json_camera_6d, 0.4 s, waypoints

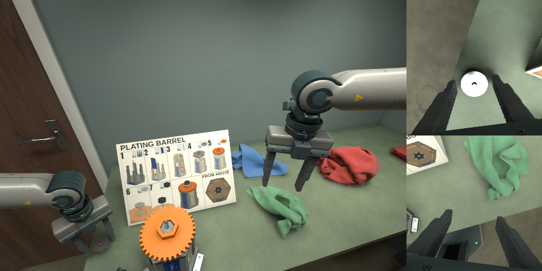R 216 132 478, 0 84 54, 98 10 -17, 76. L -333 348 561, 0 84 54, 72 -37 58, 62. Base. Camera 622, 0 -84 -54
{"right": {"position": [0.216, 0.132, 0.478], "rotation": [0.195, -0.531, 0.824, 0.981, 0.104, -0.165], "gripper": 0.076}, "left": {"position": [-0.333, 0.348, 0.561], "rotation": [-0.690, -0.392, 0.609, 0.724, -0.372, 0.582], "gripper": 0.062}, "base": [0.000, 0.000, 0.000]}

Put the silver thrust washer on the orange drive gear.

{"right": {"position": [0.217, 0.132, 0.478], "rotation": [0.195, -0.531, 0.825, 0.981, 0.104, -0.165], "gripper": 0.076}, "left": {"position": [-0.333, 0.348, 0.561], "rotation": [-0.690, -0.391, 0.609, 0.724, -0.371, 0.582], "gripper": 0.032}, "base": [0.000, 0.000, 0.000]}
